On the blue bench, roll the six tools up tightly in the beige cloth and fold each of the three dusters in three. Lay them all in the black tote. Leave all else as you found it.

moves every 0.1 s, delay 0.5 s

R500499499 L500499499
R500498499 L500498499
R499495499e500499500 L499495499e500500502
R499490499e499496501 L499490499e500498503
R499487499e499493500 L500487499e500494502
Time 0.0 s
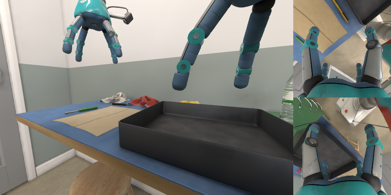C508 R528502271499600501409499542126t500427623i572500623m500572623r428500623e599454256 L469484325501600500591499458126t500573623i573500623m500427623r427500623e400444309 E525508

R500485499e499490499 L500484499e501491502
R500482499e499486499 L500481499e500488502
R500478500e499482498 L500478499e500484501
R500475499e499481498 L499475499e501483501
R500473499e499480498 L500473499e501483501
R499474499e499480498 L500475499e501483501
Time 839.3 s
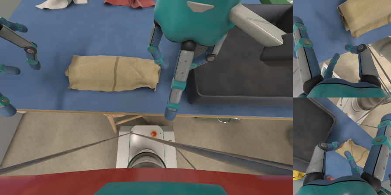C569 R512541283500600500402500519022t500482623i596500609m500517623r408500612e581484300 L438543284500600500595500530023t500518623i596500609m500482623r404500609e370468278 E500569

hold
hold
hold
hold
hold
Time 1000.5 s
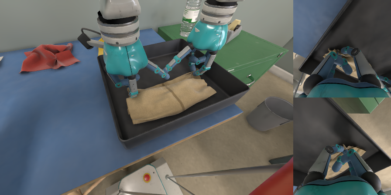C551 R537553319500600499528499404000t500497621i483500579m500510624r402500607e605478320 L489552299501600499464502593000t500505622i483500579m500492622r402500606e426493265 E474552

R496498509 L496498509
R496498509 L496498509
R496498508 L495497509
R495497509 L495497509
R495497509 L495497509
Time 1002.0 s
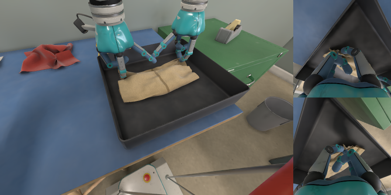C551 R529552335501600499528499404000t500497621i483500579m500510624r402500607e597478323 L481550315501600499464502593000t500505622i483500579m500492622r402500606e428489267 E474552

hold
R500498500 L500498500
hold
hold
hold
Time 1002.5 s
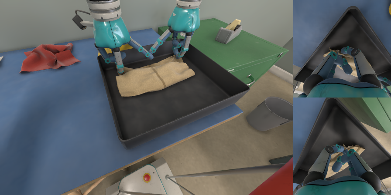C551 R528551338501600499528499404000t500497621i483500579m500510624r402500607e595477324 L480550318501600499464502593000t500505622i483500579m500492622r402500606e429488268 E474552

hold
hold
R501498499 L500497498
R501497498 L500496497
R502495497 L501495496
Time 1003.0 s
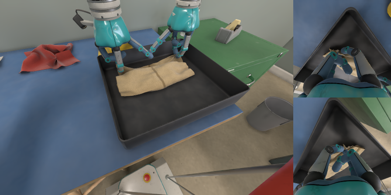C551 R527551338501600499528499404000t500497621i483500579m500510624r402500607e595477324 L480550319501600499464502593000t500505622i483500579m500492622r402500606e430488268 E474552

R503493497 L501494495
R503493497 L501494495
R503493496 L501494495
R503493496 L502494494
R503494496 L502494494
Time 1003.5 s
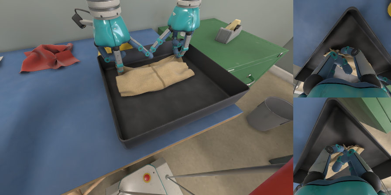C551 R528551338501600499528499404000t500497621i483500579m500510624r402500607e595477324 L480549318501600499465502593000t500505622i483500579m500492622r402500606e429488268 E474552

R503494496 L502494494
R503494496 L502494494
R503494495 L502495494
R504495495 L502495494
R504495495 L502495494
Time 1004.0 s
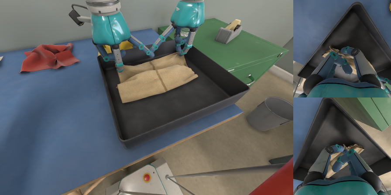C551 R529548336501600499528499404000t500497621i483500579m500510624r402500607e597475324 L481547315501600499464502593000t500505622i483500579m500492622r402500606e427487268 E474552

R504495495 L502495494e499503499
R503495495 L502495494
R503495495 L502496494
R503495495 L502495494
R503495495 L503495494
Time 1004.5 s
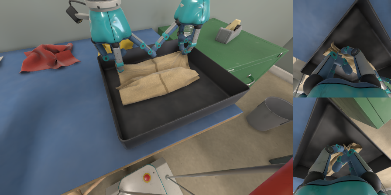C551 R531545334500600499528499404000t500497621i483500579m500510624r402500607e599474323 L482545312501600499464502593000t500505622i483500579m500492622r402500606e425487267 E474552

R503495495 L503495494
R503495495 L502495494
R503495495 L502495495
R503496496 L502495495
R502496497 L502496496
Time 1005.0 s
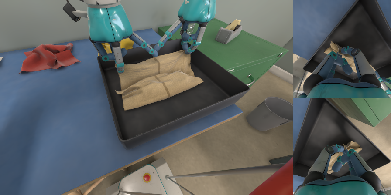C551 R532543331500600499528499404000t500497621i483500579m500510624r402500607e601472322 L483543309501600499465502593000t500505622i483500579m500492622r402500606e424487267 E474552

R501497497 L501497497
hold
R501498499
hold
hold
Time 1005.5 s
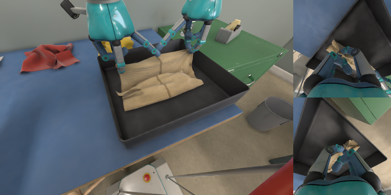C551 R534542329500600499528499404000t500497621i483500579m500510624r402500607e603471322 L484541307501600499465502593000t500505622i483500579m500492622r402500606e424487267 E474552

hold
hold
hold
R501498498 L501498498
R501497497 L501497497
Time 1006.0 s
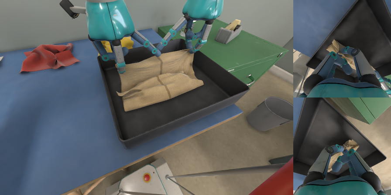C551 R534542329500600499528499404000t500497621i483500579m500510624r402500607e603471322 L484541307501600499465502593000t500505622i483500579m500492622r402500606e423487267 E474552

R502496496 L502496496
R503496496 L502496495
R503496495 L502496494
R503496494 L502495494
R503495495 L503495494
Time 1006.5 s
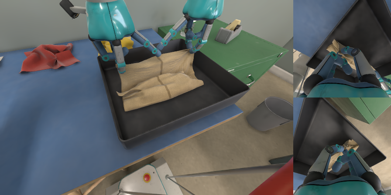C551 R534541328500600499528499404000t500497621i483500579m500510624r402500607e603471321 L484541306501600499465502593000t500505622i483500579m500492622r402500606e423487267 E474552

R503495495 L503495495
R502495495 L503496495
R502496495 L502496494
R503496495 L502496494
R503496494 L502496495
